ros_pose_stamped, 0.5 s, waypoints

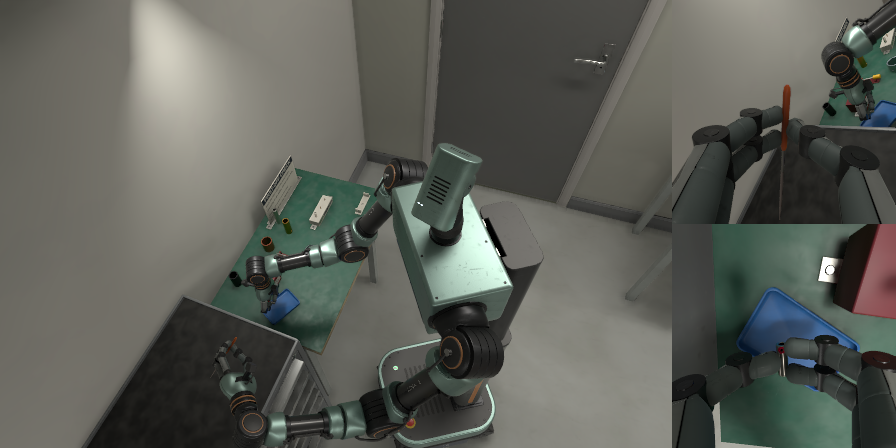R 564 -258 67, 4 1 -100, -40 -92 -2, 2, tips 0 -11 130, 12 8 131, -12 9 131. L 617 38 428, 22 -95 -22, -71 0 -71, 0, tips 0 10 146, 12 -8 147, -12 -8 146. Base. Camera 292 513 1533, -1 -58 -81, -98 18 -12
right_pose: {position: {x: 0.5644, y: -0.2584, z: 0.0669}, orientation: {x: -0.979, y: 0.205, z: -0.017, w: 0.008}}
right_gripper: {position: 0.0024}
right_thumb: {thumb_x: 0.0000, thumb_y: -0.0111, thumb_z: 0.1300}
right_index: {index_x: 0.0115, index_y: 0.0083, index_z: 0.1312}
right_middle: {middle_x: -0.0115, middle_y: 0.0085, middle_z: 0.1310}
left_pose: {position: {x: 0.6171, y: 0.0375, z: 0.4282}, orientation: {x: 0.368, y: -0.688, z: 0.603, w: 0.165}}
left_gripper: {position: 0.0001}
left_thumb: {thumb_x: 0.0000, thumb_y: 0.0096, thumb_z: 0.1456}
left_index: {index_x: 0.0115, index_y: -0.0077, index_z: 0.1465}
left_middle: {middle_x: -0.0115, middle_y: -0.0075, middle_z: 0.1464}
base: {forward: 0.0000, left: 0.0000, turn_left: 0.000}

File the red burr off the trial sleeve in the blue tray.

right_pose: {position: {x: 0.6449, y: -0.2869, z: 0.1449}, orientation: {x: -0.951, y: 0.276, z: -0.115, w: 0.071}}
right_gripper: {position: 0.0004}
right_thumb: {thumb_x: 0.0000, thumb_y: -0.0042, thumb_z: 0.1258}
right_index: {index_x: 0.0115, index_y: 0.0023, index_z: 0.1281}
right_middle: {middle_x: -0.0115, middle_y: 0.0037, middle_z: 0.1287}
left_pose: {position: {x: 0.6171, y: 0.0373, z: 0.4283}, orientation: {x: 0.369, y: -0.688, z: 0.603, w: 0.165}}
left_gripper: {position: 0.0005}
left_thumb: {thumb_x: 0.0000, thumb_y: -0.0050, thumb_z: 0.1385}
left_index: {index_x: 0.0115, index_y: 0.0029, index_z: 0.1419}
left_middle: {middle_x: -0.0115, middle_y: 0.0048, middle_z: 0.1406}
base: {forward: 0.0002, left: 0.0000, turn_left: 0.000}
